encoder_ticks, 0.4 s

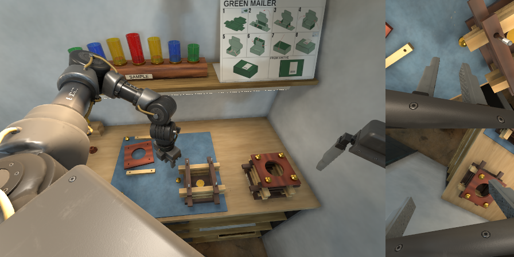R joints 147 20 -125 126 -49 36 -156, 404 -156 468, 0 0 -100, 19 98 0, 110. L joints 92 50 -120 125 -65 -15 -27, 387 329 155, 0 0 -100, -15 -99 0, 31. Torso joints 923. Base. Head 32 46. Camera 119 43 761, 59 37 -72, 53 -85 0
3717,2271,624,3478,1491,2458,272,110,3091,2618,680,3470,1310,1874,1739,31,923,0,0,2048,2410,2570

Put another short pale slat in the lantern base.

3715,2270,624,3478,1492,2455,273,110,3104,2760,635,3459,1342,1867,1364,31,925,0,0,2048,2409,2569
